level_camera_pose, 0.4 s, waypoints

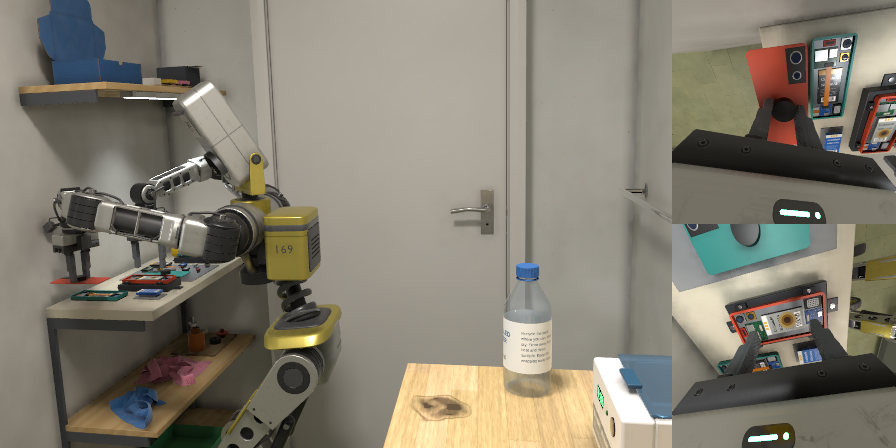R -568 406 1865, 0 100 0, 98 0 -22, 70. L -710 395 1699, 0 100 0, 54 0 84, 30. Base. Camera 481, -1 16 99, 100 4 0
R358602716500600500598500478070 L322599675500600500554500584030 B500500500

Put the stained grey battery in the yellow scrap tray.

R358610716500600500598500478070 L323599675500600500554500584020
